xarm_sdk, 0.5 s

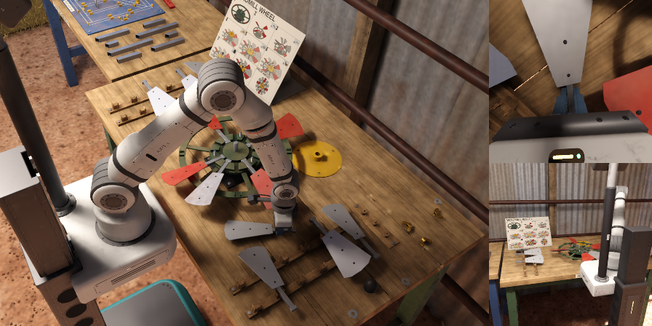R 459 -190 14, 2 4 -100, 49 87 4, 12. Base. Camera -102 -830 1202, 38 57 -73, 84 -53 2
arm.set_servo_cartesian([458.8, -190.4, 13.6, 177.7, 0.0, 150.4])
arm.set_gripper_position(90)
base.move(0.0, 0.0, 0.0)

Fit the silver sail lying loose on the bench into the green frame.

arm.set_servo_cartesian([458.5, -190.1, 44.9, 177.7, 0.0, 150.4])
arm.set_gripper_position(3)
